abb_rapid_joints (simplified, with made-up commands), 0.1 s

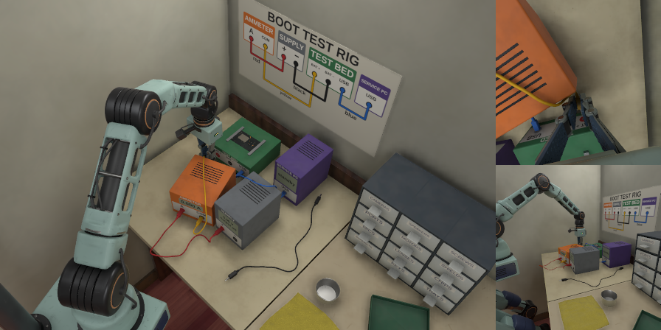R joints -10 50 -8 80 8 51 18, 617 51 796, 0 0 -100, 31 95 0, 11. Torso joints 285. Base. Camera -216 -428 1902, 60 24 -76, 38 -92 1
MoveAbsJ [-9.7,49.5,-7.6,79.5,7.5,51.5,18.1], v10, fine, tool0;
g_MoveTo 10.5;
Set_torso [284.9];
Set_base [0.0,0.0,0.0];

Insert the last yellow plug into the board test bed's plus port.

MoveAbsJ [-9.6,49.9,-7.6,79.1,7.5,51.5,18.1], v20, fine, tool0;
g_MoveTo 5.3;
